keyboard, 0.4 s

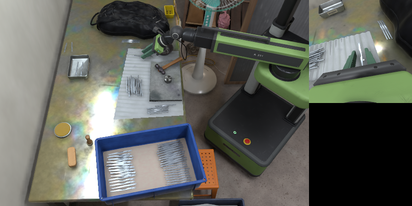R -61 1227 1164, -70 71 7, 11 0 99, 32. Camera 1250, 0 83 56, 100 0 0

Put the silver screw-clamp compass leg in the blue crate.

> x4
